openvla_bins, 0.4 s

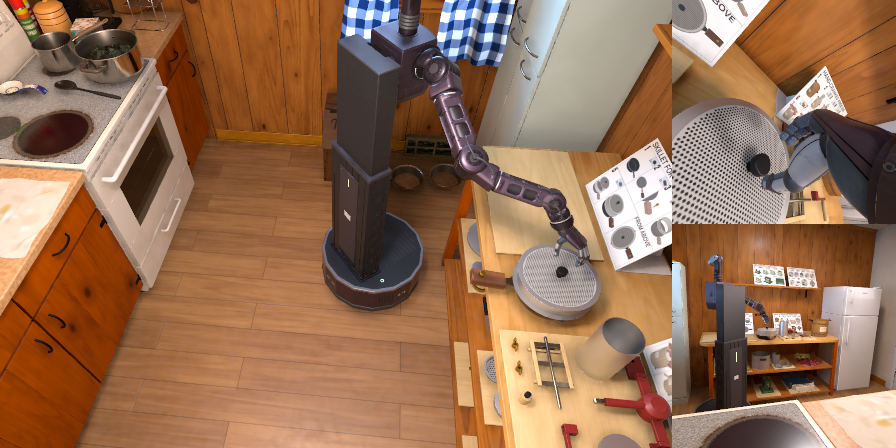R 722 103 1428, -6 83 56, 86 32 -39, 51, tips 13 7 105, 18 71 105, 4 71 105, -10 68 102, -23 70 92. Base. Camera 1352, 0 -64 -77

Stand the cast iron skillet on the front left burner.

131 86 153 180 139 134 160 128 129 128 128 128 128 128 128 128 128 128 128 128 130 128 128 128 128
